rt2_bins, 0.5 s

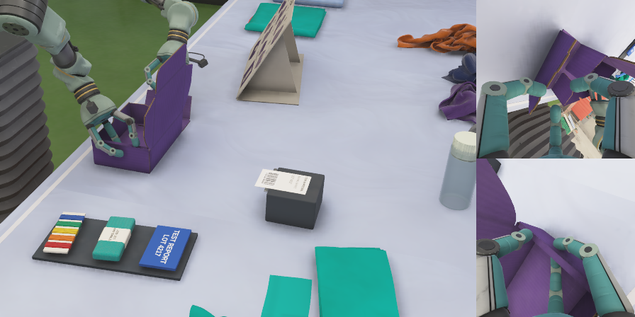R 543 -116 850, 62 -27 -74, -77 -6 -63, 32, tips 0 -47 145, 9 -1 145, -13 8 145. L 541 201 870, 0 -66 -75, 86 -39 34, 41, tips 0 32 133, 20 -12 129, -27 -16 132. Base. Camera 1157 -1378 1656, -21 83 -51, 97 26 3

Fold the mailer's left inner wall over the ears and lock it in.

0 128 128 128 128 128 128 223 128 128 128 128 128 128 128 128 128 128 112 121 166 127 127 170 128 128 128 134 125 131 128 128 128 128 128 128
